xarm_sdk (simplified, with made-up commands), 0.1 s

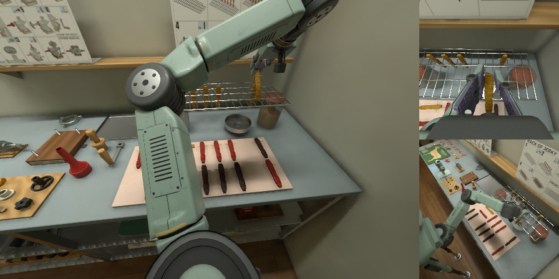R 780 -250 316, 71 1 -70, 1 -100 -1, 19. Base. Head -6 43. Camera 238 -9 476, 73 -8 -68, -11 -99 0
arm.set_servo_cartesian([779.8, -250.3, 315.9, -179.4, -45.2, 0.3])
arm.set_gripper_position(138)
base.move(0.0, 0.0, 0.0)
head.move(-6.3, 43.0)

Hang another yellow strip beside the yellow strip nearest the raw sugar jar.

arm.set_servo_cartesian([819.2, -250.8, 320.7, -180.2, -53.6, 0.9])
arm.set_gripper_position(82)
base.move(0.0, 0.1, 0.0)
